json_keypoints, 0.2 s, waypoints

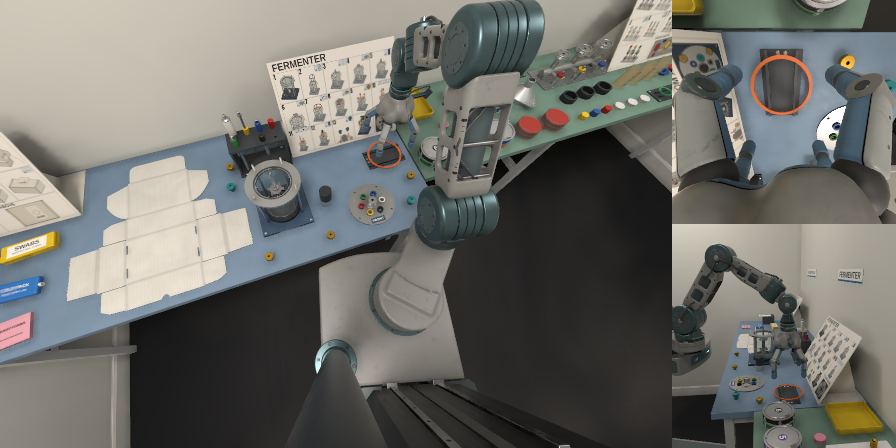R 588 -52 116, -1 0 -100, -87 49 1, 140, tips 0 -79 158, 79 0 158, 0 79 158, -79 0 158. Base. Camera -1 159 756, 40 -2 -92, -6 -100 0
{"arm": {"points": [588.5, -52.0, 236.5, 657.0, -91.4, 115.9, 518.0, -12.7, 117.1], "thumb": [0.0, -79.4, 157.6], "index": [79.0, 0.0, 157.6], "middle": [0.0, 79.4, 157.7], "ring": [-79.3, 0.0, 157.6]}, "base": [0.0, 0.0, 0.000]}

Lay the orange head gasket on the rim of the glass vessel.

{"arm": {"points": [591.4, -56.8, 202.4, 660.9, -96.8, 82.5, 521.8, -17.8, 82.2], "thumb": [0.0, -79.6, 157.5], "index": [79.0, 0.0, 157.3], "middle": [0.0, 79.8, 157.7], "ring": [-79.7, 0.0, 157.5]}}
